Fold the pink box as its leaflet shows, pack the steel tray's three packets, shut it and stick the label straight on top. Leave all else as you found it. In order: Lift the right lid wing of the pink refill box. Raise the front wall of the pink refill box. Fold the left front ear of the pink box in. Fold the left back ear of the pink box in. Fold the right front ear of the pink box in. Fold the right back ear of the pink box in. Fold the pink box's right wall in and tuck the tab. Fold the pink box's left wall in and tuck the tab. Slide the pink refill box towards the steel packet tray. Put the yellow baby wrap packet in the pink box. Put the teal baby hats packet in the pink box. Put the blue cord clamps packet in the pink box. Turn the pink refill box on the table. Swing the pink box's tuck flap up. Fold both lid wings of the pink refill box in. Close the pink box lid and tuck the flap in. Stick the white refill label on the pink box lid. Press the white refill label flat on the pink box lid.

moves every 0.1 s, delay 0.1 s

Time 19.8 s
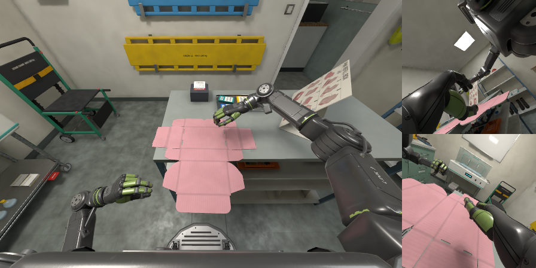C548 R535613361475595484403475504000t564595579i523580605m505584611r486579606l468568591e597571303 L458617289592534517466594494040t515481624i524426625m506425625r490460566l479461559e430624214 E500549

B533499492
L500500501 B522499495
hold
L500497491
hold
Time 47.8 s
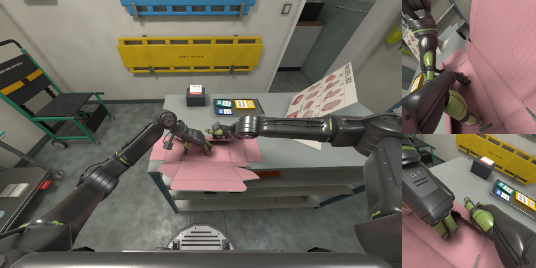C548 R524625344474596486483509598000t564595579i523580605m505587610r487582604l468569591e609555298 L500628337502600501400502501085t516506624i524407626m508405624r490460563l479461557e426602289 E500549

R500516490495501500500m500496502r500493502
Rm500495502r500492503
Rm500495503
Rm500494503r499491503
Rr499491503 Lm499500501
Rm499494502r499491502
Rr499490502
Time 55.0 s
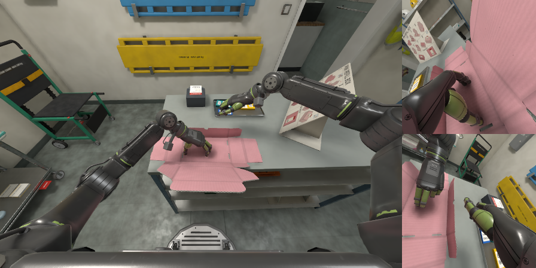C548 R543603366500600500414500551000t564595579i523580605m505584611r487578606l468569591e611551297 L500629337502600501400502501085t516506624i525407626m507405624r490460563l479461557e426603289 E500549

Rt512463524i500510516m500506506r500489496l501496499
Rt495432540i500519518m501513511r501473484l503487496
Rt457413537i501522510m501518512r503466473l508475484
Rt443429520i501512503m501512507r504476469l508476474
Rt456460504m501508503r502489480l509486477
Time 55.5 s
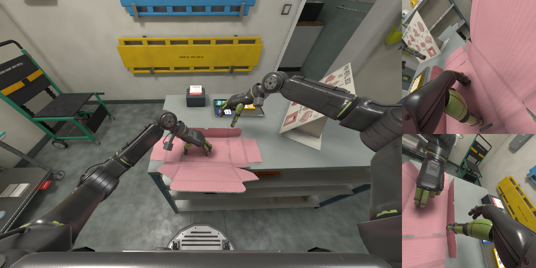C548 R543603366500600500414500551072t548516625i524604624m506601624r489547584l471547581e611551297 L500629337502600501400502501085t516506624i525407626m507405624r490460563l479461557e426603289 E500549

Rt480482497l505496488
Rt492493498i500500501r500499494l502500494
Ri500501500l501500496
R500501501500499500500t498506501i500492502m500494500
R500502503500496500500t500511501i500484501m500488500 L497517499499500502500
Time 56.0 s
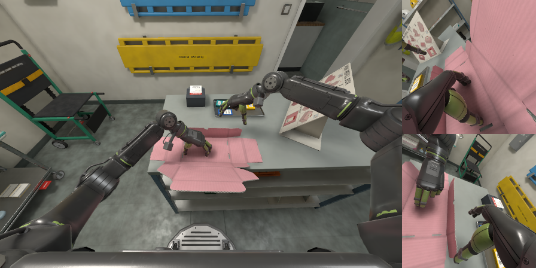C548 R543603366500600500414500551096t515488623i524605624m507606625r490540566l479540560e611551297 L500629337502600501400502501085t516506624i525407626m507405624r490460563l479461557e426603289 E500549

R500504504499492500500t500513501m500488500
R500507507498487500500t500511500i500492500m500489500
R499509508498483501500t500509500i500499500m500495500l500500499 L497517498i499498500
R499509508498482502500t500503500i500499500m500496500l501500500 L497517498499500502500
R499510508498482501500t500509500i499494500m500495500r500500499l500500499
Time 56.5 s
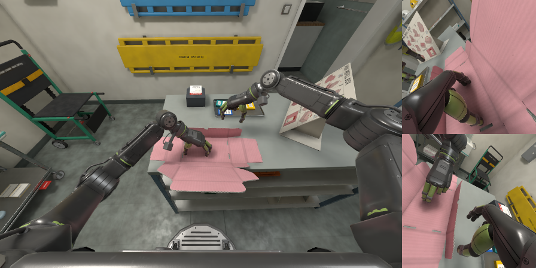C548 R543606368499600498405500531069t515506625i524590626m506590625r490540566l478539559e606554300 L500629337502600501400502502085t516506624i524407626m507405624r490460563l479461557e426603289 E500549

R499511508498482501500t500499500i500499500m500498500r500500501l500500501
R499512507498483501500
R500518504499488500500r500500501 Li500499500
R500524500500494500500m500501500
R500528497500498500500e498511500
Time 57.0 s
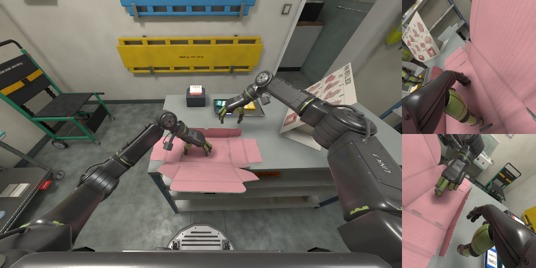C548 R543614371499600494400499504067t515506625i524588626m506588625r490540567l478539560e593560307 L500629337502600501400502502085t516506624i524407626m507405624r490460563l479461557e426603289 E500549

R500530496t500496500i500504500m500504500 Lr500499499l500500499
R501525495500504500500
R501518493501508500500
R502510491501512499500
R501504489501516500500t500498500i500501500m500502500
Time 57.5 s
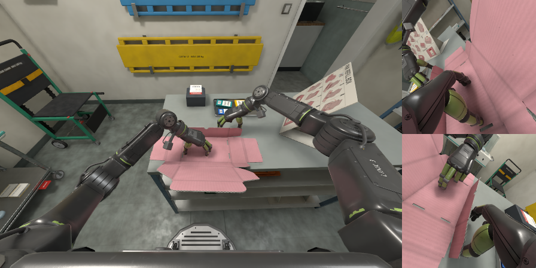C548 R543626368499600495401499511075t515502625i524592626m506592625r490540567l478539560e596565305 L500628337502600501400502502085t517506624i524407626m507405624r490459562l478461556e426602289 E500549

R500500490501519500500
R499499490502519500500t500499500m500499500e525490485 Li499498500r500500501l501500501
R497498492502519500500t501508500i500497500m500495500r500500499l501500499
R496498493502519499500t501520500i499491500m500490499r500500497l501500497 Lt499494501
R495497494501519499500t502531497i499485500m500485498
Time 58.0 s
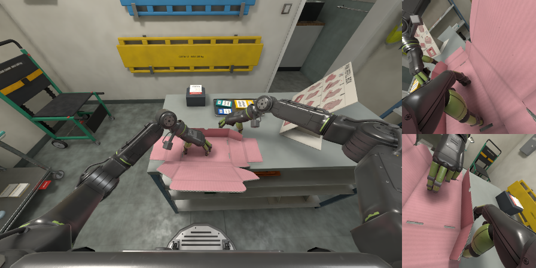C548 R542625363498600499410499544071t514504625i524591626m506590625r490540566l479539560e609562297 L500628337502600501400502502085t516506624i524407626m507405624r490459563l479461557e426602289 E500549

R494497494501519499500i499486499m500486498r500500497l501500497
R493497495501519499500t501491500i501500500m500501501r500500502l500500502
R492497496501520499500t501480501r500500502l500500502
R492497497501520499500t502478501
R492498498501519499500t502501501i500495500m500495501r500500501l500500501
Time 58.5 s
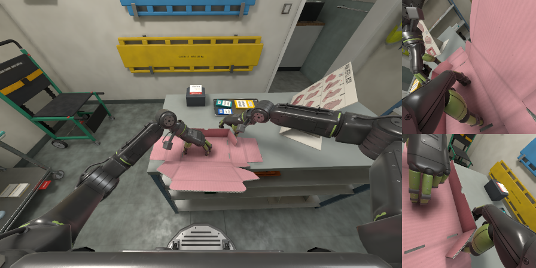C548 R539624360500600502431499572056t513511624i524583626m506582625r490540565l479539559e612556296 L500628337502600501400502502085t516506624i524407626m507405624r490459563l479461557e426602289 E500549

R492498499500519499500t502506500i500495500m500495500
R492497500500518499500t502512500i500495500m500495500
R492497501501517500500t501501500i500499500m500499500
R493498502501517500500t501506499i499497499m500496499r500501499l500500499
R494499502501517500500t502515498i499492499m500492498r500500497l500500497e489502508
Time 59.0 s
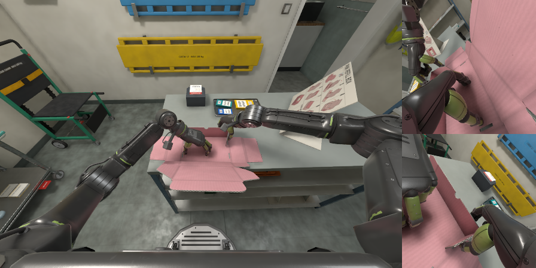C548 R535622359501600503458498591048t514514625i524577626m506577625r490540566l479539560e610556298 L500628337502600501400502502085t516506624i524407626m507405624r490459563l479461557e426602289 E500549

R494499502500517501500t502518497i499491499m500491498r500500497l501500497
R495499503500518501500t503522495i499490498m499491497r500500497
R495501503500519501500t502519494i499490497m499492497r500500497l501501498 Li500499500r500500499l500500499
R495500503501519502500t501512496i499491497r500500497l501500498
R496500503501519502500t501513496i499483496m500487497r500500497l500500498
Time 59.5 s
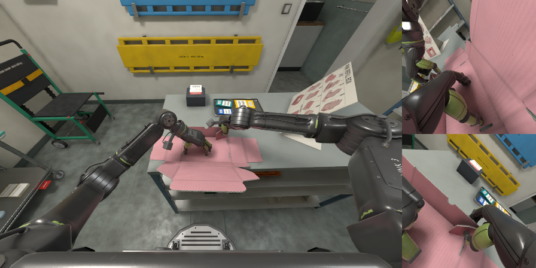C548 R533623361501600504490496599011t516539619i522565623m506564622r490540562l479540556e604559301 L500628337502600501400502502085t516506624i524407626m507405624r490459562l479461557e426602289 E500549

R497500503501516501500t500509498m500487498r500500497l500500498
R498500503501513501500t500509497i499488497m500488497l500500498
R498501502500508501500t502514495i499489497m500488496r500501498l500501498
Rt502516494l500501498
R499501500499501500500t502515495i500492498m499489496r500501498
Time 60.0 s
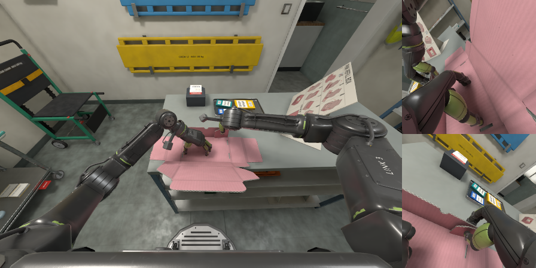C548 R532622362500600506514494599002t514539621i522556623m507558622r490540558l479540552e598561304 L500628337502600501400502502085t516506624i524407626m507405624r490459562l479461556e426602289 E500549

Rt502512497i500493499m499491497r499501499l500501499
Rt501506498i500496499m499492497
Rt501502500i500498500m500494498r500501499 Li500498500
Rt501499501i499500500m500496499r500502499 Lr500500501l500500501
Rt501497501i500502500m500497499
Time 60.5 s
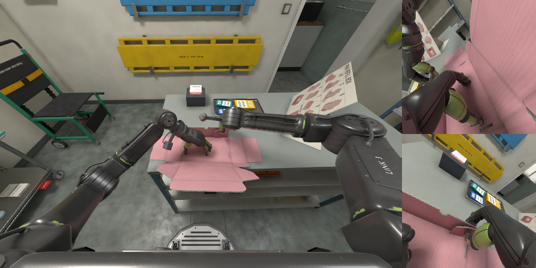C548 R532622362500600506515494599004t514538622i523556624m506558624r490542556l478542551e598561305 L500628337502600501400502502085t516506624i524407626m507405625r490459562l479461556e426602289 E500549

Rt501496501i500503501m500499500r500501501
R499500500t501498501i501502501m499500500r500500501l500500501
R500493499t500501500i500499500m499500500r500499500l500500501e500493501 Lr500500499
R500484497t500502499i500499499m500501500r500500499l500500499e503489500 Lt499493501i500499500l501500499
R501475496500499500500t500499499i499502499m501502499r500500499l500500499e505486499
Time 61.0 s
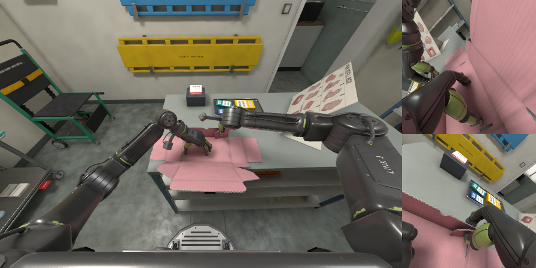C548 R532620361500600505514495599010t514534624i523558625m506559625r490542557l478542552e598560305 L500628337502600501400502502085t516506624i524407626m507405624r490459563l478461557e426602289 E500549

R502472494500497500500t500501499i500500499m501500499e508485497
R505475489501493500500t500499500i500502500m500501499
R510482485501489499500t500490501i500511501m500510501r500499502l500500501 Lt499494501
R514489482500485500500t500481501i500520501m500519501r500499504l500499503
R516492480500482500500t501483501i500517501r500497505l501497504 Lt499495501i499498500r500500501
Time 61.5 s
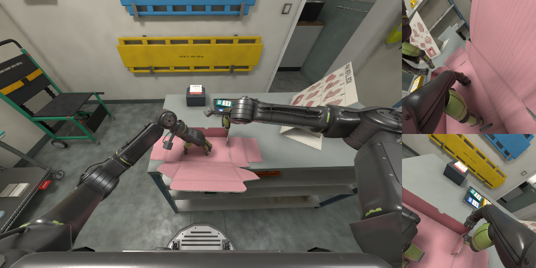C548 R535608356500600506501494600023t514528623i523566625m507566624r490542557l478542551e605554301 L500627337502600501400502502085t516506624i524407626m507405624r490459562l479461556e426602289 E500549

R516494479501481500500i500510500m500510500r500499506l501498505 Lm499500501l500500501
R516494479501481500500t501495500l501500502
R516494480501481500500r500501503l501500502 Li500498500
R516495480501481500500r500500502l500500502e526493470
R516495479500481500500r500500502 Lt499494501i500499500m500501501
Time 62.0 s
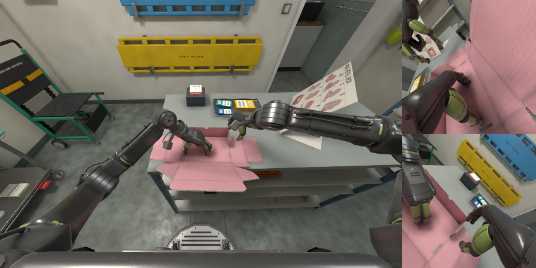C548 R543605344497600508467492594051t515514624i523580625m507580625r490541564l479539557e621552287 L500627337503600501400503502085t516506624i524407626m507405625r490459563l479461557e426602290 E500549

R515497477501483500500l500500502
R514503470504487502500 Lt499493501r500500499l500500499
R512510463506491504500
R510518458507496505500
R507522459508499505500 Lt499494501
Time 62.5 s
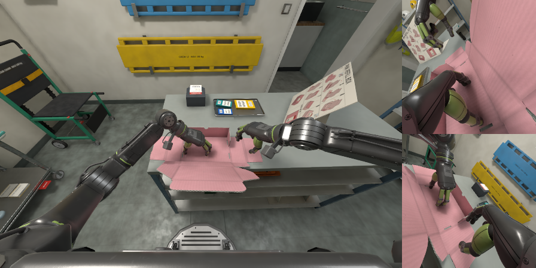C548 R550607328491599514445483582052t515513624i523580625m507580625r490541566l478539559e633552267 L500628337503600501400503502085t516506624i524407626m507405625r490459562l479461556e426602289 E500549

R500525472506500504500 Li500498500
R494527488503500503500 L497517499t499495501m500500501r500500501l500500501
R489527504501499501500
R487523514500497500500
R489510518499492499500e491501523 Lr500500501
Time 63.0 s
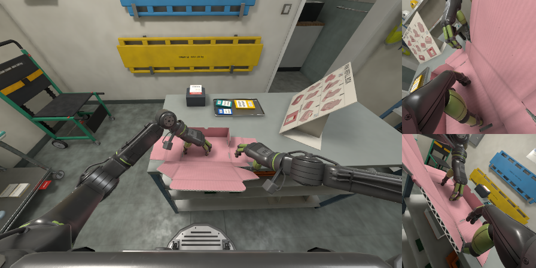C548 R548620319486597521445474580052t515513624i523580625m507580625r490541566l478539559e636558258 L500628337503600501400503502085t516506624i524407626m507405625r490459563l478461557e426602290 E500549

R492497519498488498500e494488520
R493489518498484498500 Lt499494501
R492488516498482498500t500501501
R490489513498481498500 Lr500500499
R489491509498481498500
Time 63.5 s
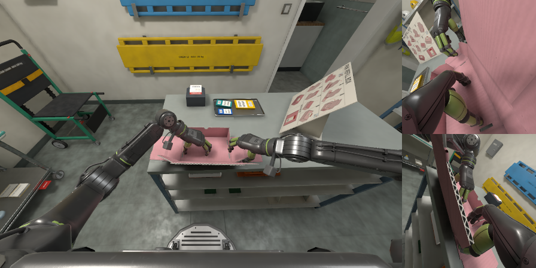C548 R544618327484598514426479563054t515511624i523580625m507580625r490541566l478539559e633553269 L500628337503600501400503502085t516506624i524407626m507405625r490459564l478461557e426602290 E500549

R488493506498481497500t500503500
R486494504498481497500t499504500
R484494500498481497500
R483495496499481498500t500502499m500499500
R481498493499481498500t501509499i500496500m500496500
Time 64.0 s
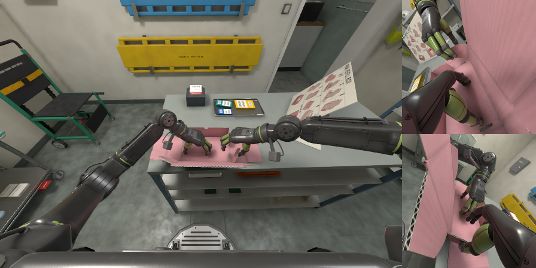C548 R537615328486599506407484534052t514512625i523580625m507580625r490541566l478539559e626544280 L500628337503600501400503502085t516506624i524407626m507405625r490459563l478461557e426602289 E500549

R478500492499481498500t502518498i500492500m499492499r500500497l501500497
R475504489499482499500t503527494i499487498m499488497
R475509486500484500500t503527493i499488498m499489497r500500497
R479513485500486500500t502522493i499487497m500488497r500500497l501500498
R484513486500489500500t498482505i501506502m501505503r500500502l500500502e488507513
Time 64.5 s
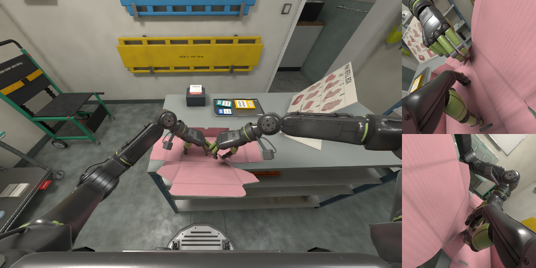C548 R525617322487599501401487502011t517540619i522565623m506567622r490541562l479539556e619549289 L500628337503600501400503502085t516506624i524407626m507405625r490459563l478461557e426602289 E500549

R491509491500493500500t497472507r500500504l500500502
R496505496t498468506
Rt500481501l500500502
hold
Rt501497500
